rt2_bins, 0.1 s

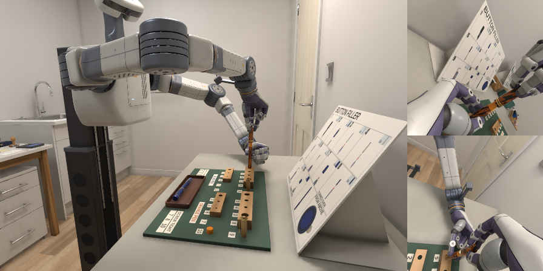R 547 28 985, -2 -3 -100, 42 90 -4, 9, tips 15 35 125, 24 58 125, 6 59 125, -10 43 56, -22 42 51. L 549 34 888, -39 -92 1, -92 39 8, 9, tips 15 -34 124, 23 -57 126, 7 -58 125, -10 -43 56, -22 -41 51. Base. Camera 570 -825 1121, -22 96 -18, 97 22 -3

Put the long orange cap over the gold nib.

0 128 128 126 128 128 128 255 128 128 128 128 128 128 128 128 128 128 128 128 128 128 128 128 128 128 128 128 128 255 128 128 128 128 128 128 128 129 128 128 128 128 128 128 128 128 128 128
